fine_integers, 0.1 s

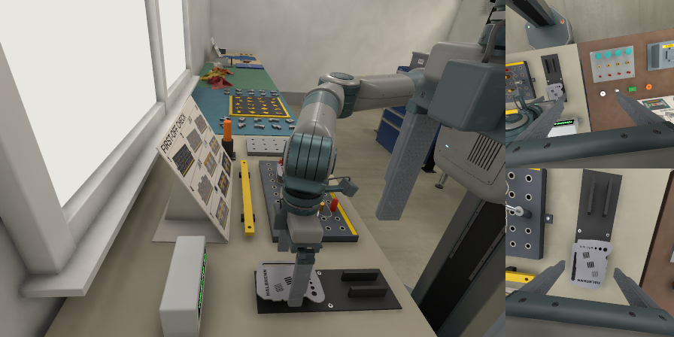R 622 219 45, 0 0 -100, 0 100 0, 119. L 570 431 313, 0 0 -100, 0 100 0, 128. Base. Camera 746 580 485, -9 -87 -49, -100 7 6
62200,21916,4504,-54,-31386,25,11877,57015,43112,31280,18,-31393,-5,12800,0,0,0

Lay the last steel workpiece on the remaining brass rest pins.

62200,21880,4088,-51,-31383,24,11877,57030,43102,31278,17,-31392,-26,12800,-5,-4,1
